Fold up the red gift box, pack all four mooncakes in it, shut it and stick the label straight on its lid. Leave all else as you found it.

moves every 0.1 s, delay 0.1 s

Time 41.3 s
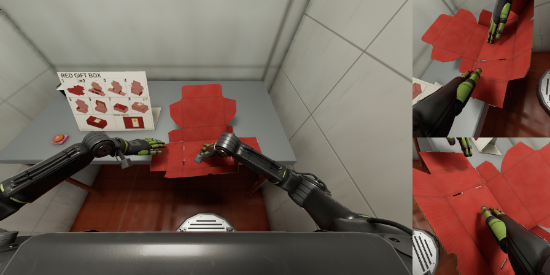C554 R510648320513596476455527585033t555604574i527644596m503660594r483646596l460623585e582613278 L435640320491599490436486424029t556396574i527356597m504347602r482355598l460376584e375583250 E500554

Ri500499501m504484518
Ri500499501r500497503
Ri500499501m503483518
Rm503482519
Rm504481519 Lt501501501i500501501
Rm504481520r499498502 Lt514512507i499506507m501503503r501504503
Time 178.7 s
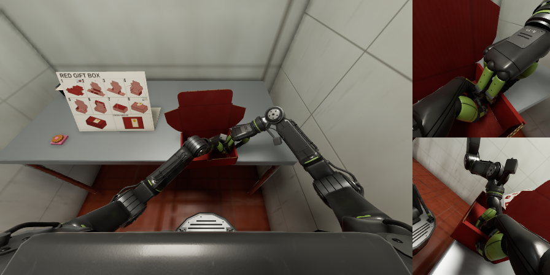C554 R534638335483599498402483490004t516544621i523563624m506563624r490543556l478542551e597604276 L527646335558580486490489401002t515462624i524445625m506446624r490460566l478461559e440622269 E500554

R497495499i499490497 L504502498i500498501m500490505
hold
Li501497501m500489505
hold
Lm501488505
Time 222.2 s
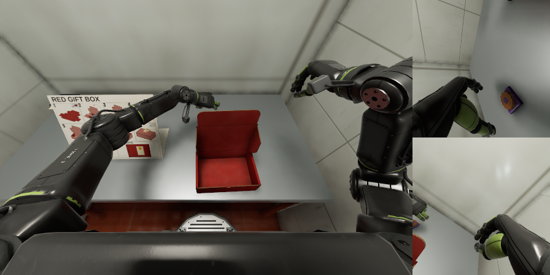C554 R571564339500591542500458591002t515538625i524556626m506555626r490540566l479539559e611591274 L502628393501579562400500503083t515503625i523404626m507404626r490460566l478461559e432576308 E500554

L499531501500501500500
L499535500
L499529499
L499521498
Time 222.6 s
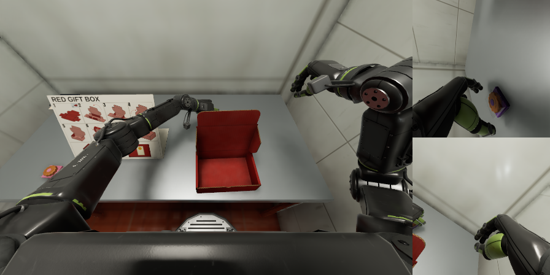C554 R571564339500591542500458591002t515538625i524556626m506555626r490540566l479539559e611591274 L502642393502579561400500504083t515503625i523404626m507404626r490460566l478461559e438584306 E500554

L499513498
L499506498
hold
hold
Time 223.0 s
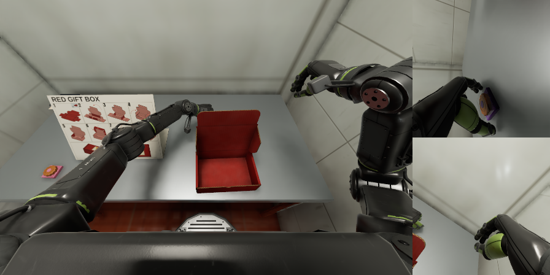C554 R571564339500591542500458591002t515538625i524556626m506555626r490540566l479539559e611591274 L502646393502579562400500503083t515503625i523404626m507404626r490460566l478461559e440586305 E500554

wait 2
L499498499
L499497499
hold
L499498499
hold
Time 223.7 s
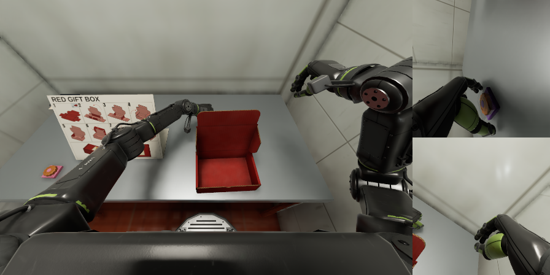C554 R571564339500591542500458591002t515538625i524556626m506555626r490540566l479539559e611591274 L502646393502579562400500503083t515503625i523404626m507404626r490460566l478461559e440586305 E500554

hold
Lt500495500i500505500m500505500
Lt500489500i500511500m500511500
Lt500490500i500511500m500511500
Lt500490500i500510500m500512500
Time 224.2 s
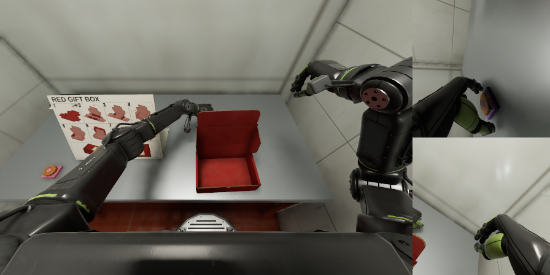C554 R571564339500591542500458591002t515538625i524556626m506555626r490540566l479539559e611591274 L502646393502579562400500503068t515495625i523412626m507412626r490460566l478461559e440586305 E500554

Lt500490500i500509500m500505500
Li500504500m500506500
Lt500501499i500500499m500502499
Lt500494499i500504499m500505498r500500499l501500499
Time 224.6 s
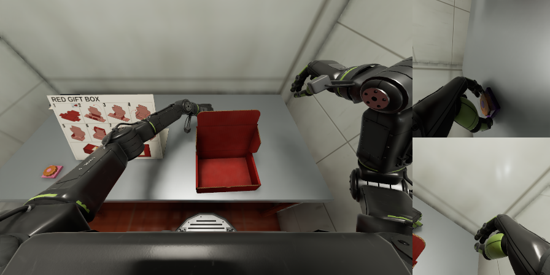C554 R571564339500591542500458591002t515538625i524556626m506555626r490540566l479539559e611591274 L502646393502579562400500503055t515489625i523419626m507419626r490460566l478461559e440586305 E500554

Lt501485498i500508499m499508498r500500497l501500497
Lt501480498i499509499m499509498
Lr500500497l501500497
Lt501479497i499511499m500512498r500500497l500500498
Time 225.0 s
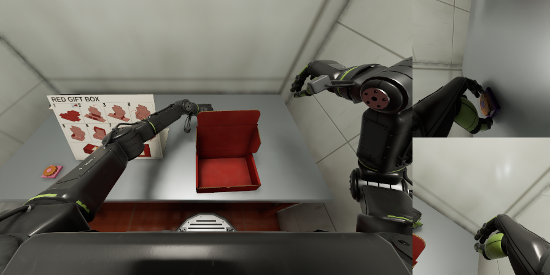C554 R571564339500591542500458591002t515538625i524556626m506555626r490540566l479539559e611591274 L502646393502579562400500503053t515488624i523420625m506420625r490460563l479461556e440586305 E500554

Ll500500498
Lr500500497l500500498
Lm500511498l500499498
L499495499r500499497l500499498
L499481499
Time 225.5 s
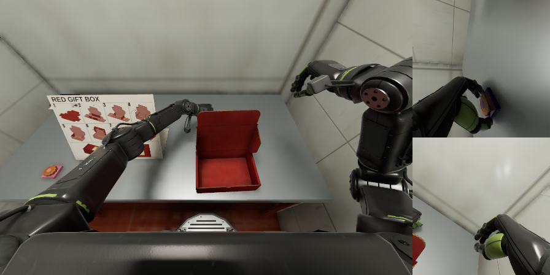C554 R571564339500591542500458591002t515538625i524556626m506555626r490540566l479539559e611591274 L502646393502579562400500503052t515488624i523420625m507421625r490460559l479460553e440586305 E500554

L499465498r500499498l500499498e485481507
L500455498499501499500e484476508
L503451497498501498500e488476507
L509450495496501496500r499499499l500499499e494478506
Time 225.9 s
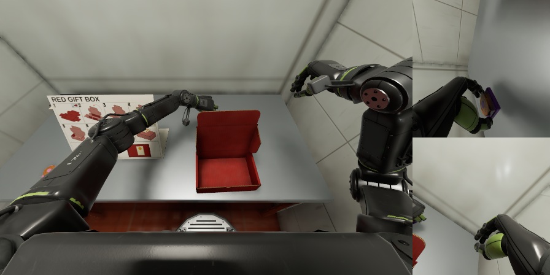C554 R571564339500591542500458591002t515538625i524556626m506555626r490540566l479539559e611591274 L503628393503579561400501504052t515488624i523421625m507421625r490459557l478459551e433577308 E500554

L515449493494502493500e500479506
L519450492492502491500
L520451491492502491500
L520451491492503491500
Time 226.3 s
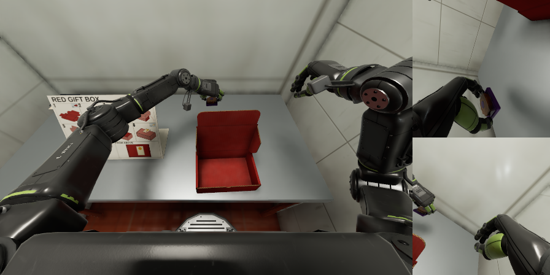C554 R571565339500591542500458591002t515538625i524556626m506555626r490540566l479539559e611591274 L511607390514584552401513506052t515488624i523421625m507421625r490458556l478458551e434568311 E500554

L521451491491503491500
L520452491491502491500
L520452490492502491500
L518454489493502491500e514480505
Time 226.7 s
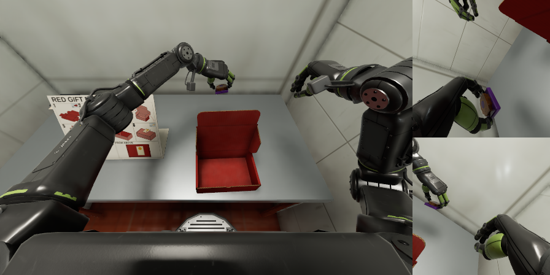C554 R571565339500591542500458591002t515538625i524556626m506555626r490540566l479539559e611591274 L521586386528587540404527507052t515488624i523421625m507421625r490458556l478458551e440561313 E500554

L516457485494502493500e507480502
L508467472498501499500
L500477459502500505500
L493485451504500509500
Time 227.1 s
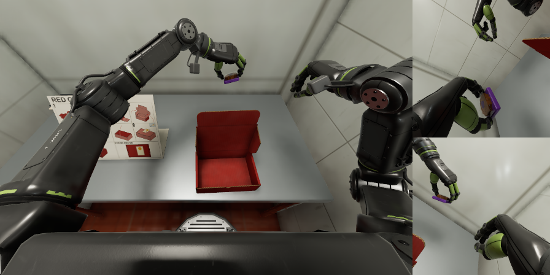C554 R571565339500591542500458591002t515538625i524556626m506555626r490540566l479539559e611591274 L525572374530588536405529508052t515488624i523421625m507421625r490458556l478458551e434553313 E500554

L492488448506500510500
L493489447506499511500e475476493
L493490446506499511500e482470493
L493490446506500511500e485470492
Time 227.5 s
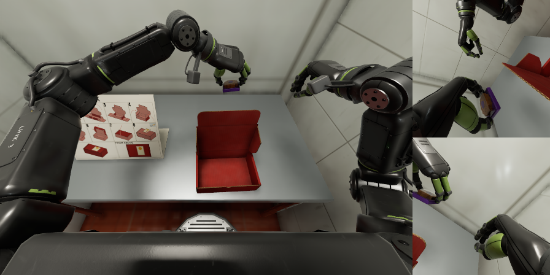C554 R571564339500591542500458591002t515538625i524556626m506555626r490540566l479539559e611591274 L522567352515588545401513509052t515488624i523421625m507421625r490458556l478458551e423543310 E500554

L492490447505500511500
L492490447505499511500
L493491448505499511500
L496498452505499509500
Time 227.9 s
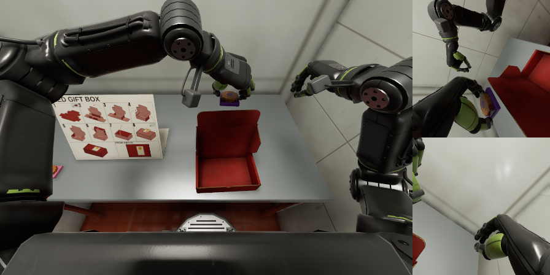C554 R571564339500591542500458591002t515538625i524556626m506555626r490540566l479539559e611591274 L518563329500585553400495508052t515488624i523421625m507421625r490458556l478458551e420530307 E500554

L499508459504499507500
L505525471503499503500
L511540481502498499500
L513547486502497497500e519522511
